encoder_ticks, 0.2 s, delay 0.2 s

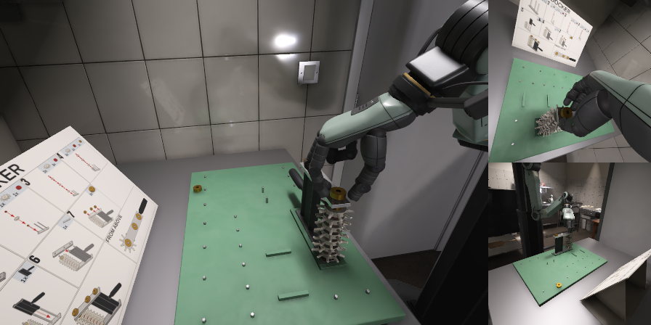R joints -33 -1 128 -32 -104 44, 471 145 191, -1 -1 -100, 91 -42 0, 28, tips 20 33 149, 31 81 149, 8 79 149, -13 51 67. Torso joints 816. Base. Camera 631 481 422, 2 -89 -46, -100 0 -4
1669,2039,3509,1686,865,2543,28,20,33,149,31,81,149,8,79,149,-13,51,67,816,0,0,2048

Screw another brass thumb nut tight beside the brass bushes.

1804,1988,3563,1960,1006,2164,28,19,33,149,30,79,150,8,80,149,-13,48,78,816,0,0,2048
